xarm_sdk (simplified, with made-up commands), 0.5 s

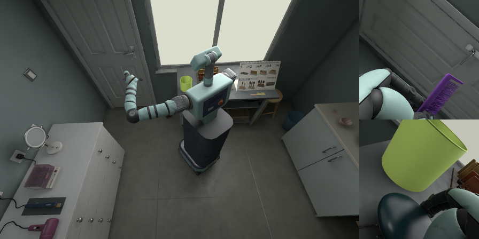R 361 -164 790, 6 8 -99, 81 -59 0, 58, tips 13 1 105, 18 74 105, 3 71 105. L 564 390 1185, 57 0 -82, -82 1 -57, 0, tips 13 -31 104, 18 -41 105, 3 -42 105. Base. Camera -517 595 1996, 48 -31 -82, -58 -81 -4
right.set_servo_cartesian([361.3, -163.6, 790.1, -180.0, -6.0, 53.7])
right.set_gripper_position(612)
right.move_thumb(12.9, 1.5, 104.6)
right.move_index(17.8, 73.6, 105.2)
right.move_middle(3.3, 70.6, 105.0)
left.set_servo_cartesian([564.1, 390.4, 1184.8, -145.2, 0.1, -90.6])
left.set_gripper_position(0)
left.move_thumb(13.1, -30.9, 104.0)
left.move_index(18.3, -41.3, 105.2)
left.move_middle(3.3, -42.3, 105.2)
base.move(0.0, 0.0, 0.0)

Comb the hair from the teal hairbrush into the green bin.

right.set_servo_cartesian([362.4, -163.9, 799.3, -186.3, -6.7, 54.4])
right.set_gripper_position(456)
right.move_thumb(13.7, 15.0, 104.8)
right.move_index(17.6, 64.3, 105.3)
right.move_middle(3.3, 66.3, 104.4)
left.set_servo_cartesian([564.1, 390.3, 1184.9, -145.2, 0.2, -90.6])
left.move_thumb(14.2, -43.2, 99.3)
left.move_index(17.4, -36.2, 103.7)
left.move_middle(3.4, -39.2, 104.1)
base.move(0.1, 0.0, 0.0)
